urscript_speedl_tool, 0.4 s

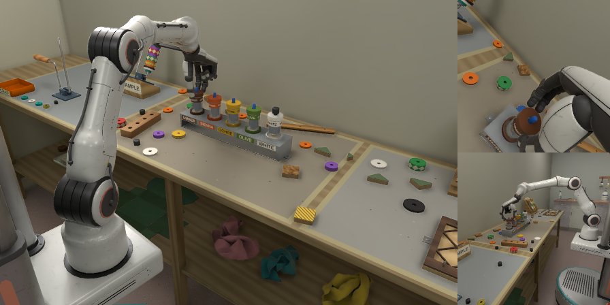R -121 561 1450, 0 100 0, 34 0 94, 58, tips 21 27 176, 33 106 178, 9 106 178, -14 57 94, -30 55 85. Base. Camera 1518, 0 50 86, 100 -1 0

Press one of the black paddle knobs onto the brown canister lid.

speedl(in_tool([0.019, 0.001, -0.076, 0.01, 0.00, 0.07]), a=5)
rq_move(146)
set_thumb([0.000, 0.000, 0.000])
set_index([0.000, 0.000, 0.000])
set_middle([0.000, 0.000, 0.000])
set_ring([0.000, 0.000, 0.000])
set_little([0.000, 0.000, 0.000])
set_base([0.000, 0.000, 0.000])
